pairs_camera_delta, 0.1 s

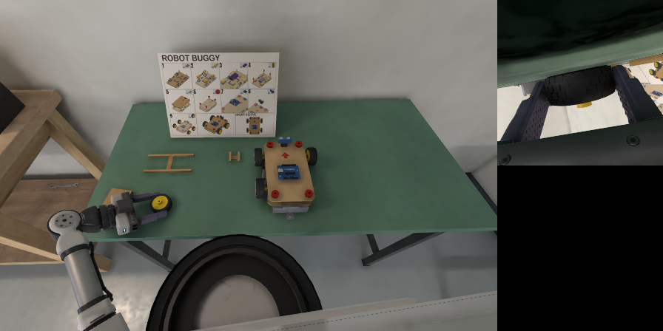R -282 124 671, 78 -13 61, -51 -70 51, 63. Base. Head -7 54. Camera 634, 0 -58 -81

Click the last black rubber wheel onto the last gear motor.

position x=+0 y=-7 z=-10 grip=-10 | base forward=+0 left=+0 turn_left=+0.0
